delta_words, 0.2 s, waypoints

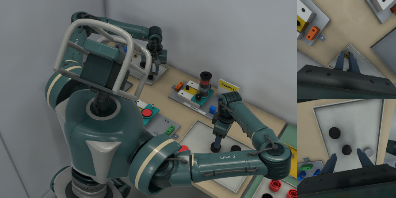R 289 1112 853, -1 100 -1, -50 -1 -86, 63. L 36 1120 1238, 0 100 2, -100 0 9, 15. Base. Camera 1192, 1 72 69, 100 -1 0

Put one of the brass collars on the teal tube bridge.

R right 0 L left 2 up 21 near 66 cw 10 close 6 B500500500
